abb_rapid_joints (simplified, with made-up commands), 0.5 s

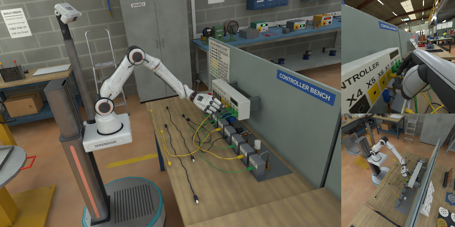R joints -7 38 105 91 -68 30, 796 -115 193, 77 -23 -60, 1 -93 36, 0, tips 24 50 155, 26 78 157, 9 62 97, -14 57 86, -30 57 78. Torso joints 546. Base. Camera 238 -1368 912, 15 87 -47, 97 -22 -11
MoveAbsJ [-6.6,38.0,104.9,90.8,-68.2,30.0], v10, fine, tool0;
g_MoveTo 0.0;
Set_thumb [23.5,50.2,154.8];
Set_index [26.4,78.2,156.7];
Set_middle [9.3,61.9,96.8];
Set_ring [-13.7,57.3,85.9];
Set_little [-29.9,57.1,77.7];
Set_torso [546.4];
Set_base [0.0,0.0,0.0];

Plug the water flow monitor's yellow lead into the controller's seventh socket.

MoveAbsJ [-6.5,39.4,101.7,91.3,-67.6,28.1], v30, fine, tool0;
Set_thumb [28.1,72.5,143.7];
Set_index [30.7,58.5,144.8];
Set_middle [9.3,63.0,90.0];
Set_ring [-14.8,60.2,80.2];
Set_little [-30.5,59.0,72.6];
Set_base [0.1,0.1,0.0];
